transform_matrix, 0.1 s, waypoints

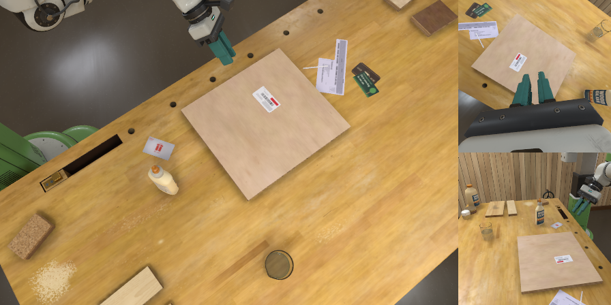R 652 -375 235, 19 -60 -78, -74 -60 29, 18. Camera 346 -805 993, 19 27 -94, 81 -59 -1
matrix: 0.642 -0.743 0.187 0.652 -0.526 -0.605 -0.598 -0.375 0.558 0.286 -0.779 0.235; gripper: 0.018

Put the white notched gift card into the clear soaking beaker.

matrix: 0.802 -0.575 0.164 0.682 -0.416 -0.734 -0.537 -0.408 0.429 0.362 -0.827 0.198
